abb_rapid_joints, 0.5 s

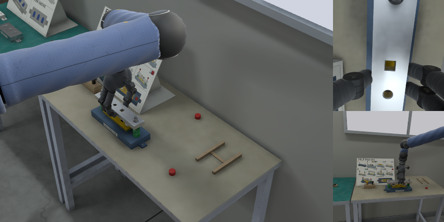R joints 94 42 -116 97 -64 1 -12, 785 -276 99, 1 5 -100, -92 40 1, 42, tips 0 -32 176, 15 33 178, -15 32 178. Torso joints 803. Base. Camera -422 -1036 1221, 71 33 -63, 42 -91 0
MoveAbsJ [94.5,41.6,-115.7,96.6,-64.5,1.3,-12.0], vmax, fine, tool0;
g_MoveTo 42.1;
Set_thumb [0.0,-32.2,176.3];
Set_index [15.2,32.6,177.6];
Set_middle [-15.2,32.2,178.5];
Set_torso [803.2];
Set_base [0.0,0.0,0.0];

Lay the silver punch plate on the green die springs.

MoveAbsJ [94.2,41.6,-115.7,96.5,-64.2,1.2,-12.1], vmax, fine, tool0;
g_MoveTo 46.1;
Set_thumb [0.0,-34.9,176.4];
Set_index [15.2,35.0,177.6];
Set_middle [-15.2,34.7,178.6];
